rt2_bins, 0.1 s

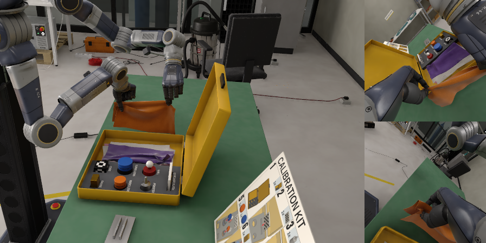R 315 87 115, 6 2 -100, -4 100 2, 0, tips 15 40 122, 16 55 124, 7 45 63, -10 43 56, -22 41 51. L 498 77 163, 7 -1 -100, -4 100 -1, 0, tips 11 -46 122, 17 -53 124, 7 -45 63, -10 -43 56, -22 -42 51. Base. Camera 629 -1108 771, -6 86 -50, 99 10 6

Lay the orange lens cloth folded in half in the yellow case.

0 128 121 127 128 128 128 255 128 128 128 128 128 128 128 128 128 128 128 128 128 128 128 128 119 127 128 128 128 255 128 128 128 128 128 128 128 128 128 128 128 128 128 128 128 128 128 128
